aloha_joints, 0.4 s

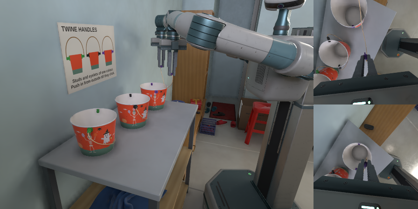R joints 104 46 -85 98 -78 103 -46, 602 -283 272, 0 1 -100, -98 -17 0, 12. L joints 104 12 -83 94 104 -98 4, 557 -30 272, 0 0 -100, -98 -17 0, 12. Torso joints 635. Base. Camera 650 951 470, -2 -93 -35, -100 1 2
[1.809, 0.215, -1.450, 1.642, 1.811, -1.718, 0.063, 0.09, 1.816, 0.810, -1.489, 1.719, -1.361, 1.792, -0.804, 0.09, 0.635, 0.000, 0.000, 0.000]

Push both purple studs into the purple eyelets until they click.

[1.807, 0.220, -1.449, 1.643, 1.810, -1.718, 0.060, 0.00, 1.816, 0.804, -1.490, 1.716, -1.362, 1.793, -0.802, 0.00, 0.635, -0.044, -0.086, 0.004]
